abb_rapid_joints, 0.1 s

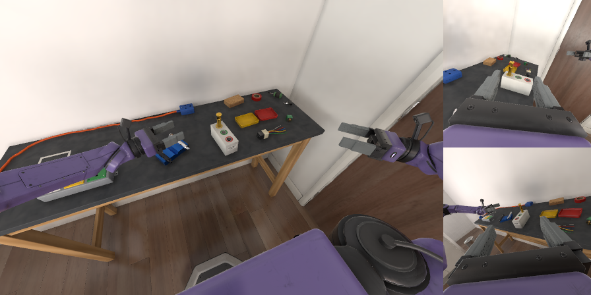R joints 78 139 87 112 28 -79 112, 311 -504 229, 77 64 -7, 61 -76 -21, 94. L joints 108 38 53 98 71 -36 46, 571 -19 179, 29 -95 -4, -95 -30 4, 69. Torso joints 723. Camera 122 -27 575, 60 -23 -76, -35 -94 0
T_ROB_R: MoveAbsJ [77.9,138.6,87.3,111.8,28.3,-79.3,112.2], vmax, fine, tool0;
T_ROB_R: g_MoveTo 94.0;
T_ROB_L: MoveAbsJ [107.8,37.5,52.8,98.4,70.5,-35.9,46.4], vmax, fine, tool0;
T_ROB_L: g_MoveTo 69.0;
Set_torso [723.3];

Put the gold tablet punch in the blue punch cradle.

T_ROB_R: MoveAbsJ [78.0,138.6,87.0,111.8,28.3,-79.4,111.9], vmax, fine, tool0;
T_ROB_L: MoveAbsJ [95.8,31.4,63.6,93.7,82.5,-26.8,24.3], vmax, fine, tool0;
T_ROB_L: g_MoveTo 64.0;
Set_torso [725.0];
